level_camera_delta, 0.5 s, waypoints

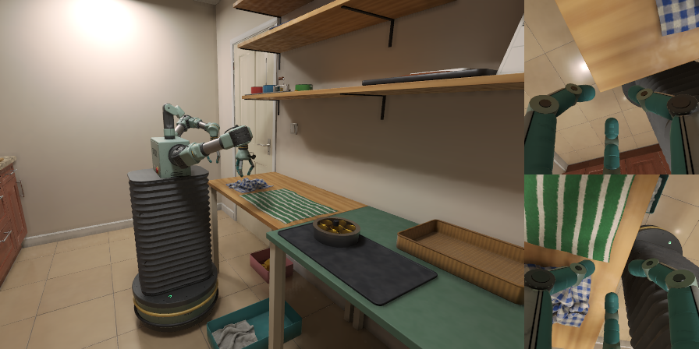R -111 386 1601, 0 100 0, -96 0 -28, 45, tips 0 -31 146, 26 16 147, -27 15 147. L -352 386 2010, 0 100 0, 64 0 -77, 45, tips 0 30 147, 27 -15 147, -26 -15 147. Base. Camera 546, 0 24 97, 100 -1 0

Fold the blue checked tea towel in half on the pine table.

R497522556500501500499t500500500i500500500m499500500 L546519466500431501501t500501500i500500500m500500500 B500500500
